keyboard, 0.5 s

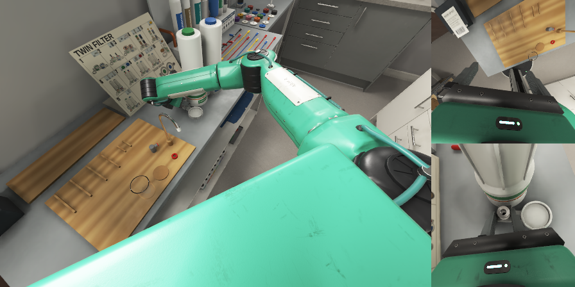R -155 546 592, 35 76 55, 85 -1 -52, 33. L -418 197 115, 0 100 0, 90 0 43, 110. Base. Head -25 57. Camera 581, 0 84 55, 100 0 0

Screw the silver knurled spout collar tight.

R> d3 s1 q21 x13 L> d1
